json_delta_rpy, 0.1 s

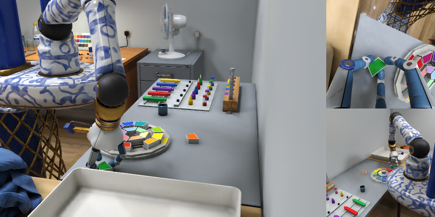R 353 -320 806, -30 26 -92, 22 95 20, 29, tips 0 -24 147, 15 9 145, -21 14 146. Base. Camera 716 -1038 1253, -24 91 -35, 97 25 -1

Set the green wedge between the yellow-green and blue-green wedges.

{"arm": {"position": {"x": -0.1, "y": 1.0, "z": 9.0}, "grip": 0.10}}
